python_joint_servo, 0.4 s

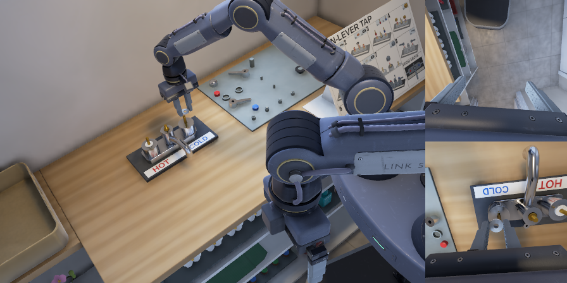R joints 24 40 -29 71 5 58 28, 439 -572 125, 0 0 -100, 97 25 0, 25. L joints -27 17 -3 85 -17 87 27, 427 127 382, 0 0 -100, 0 100 0, 110. Torso joints 570. Base. Camera 591 428 974, -15 -69 -71, -93 35 -14
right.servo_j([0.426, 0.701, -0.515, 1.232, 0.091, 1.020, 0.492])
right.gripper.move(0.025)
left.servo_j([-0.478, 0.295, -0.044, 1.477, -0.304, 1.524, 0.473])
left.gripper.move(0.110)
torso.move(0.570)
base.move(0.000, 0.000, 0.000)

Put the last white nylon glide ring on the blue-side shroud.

right.servo_j([0.437, 0.730, -0.502, 1.204, 0.097, 1.021, 0.477])
right.gripper.move(0.019)
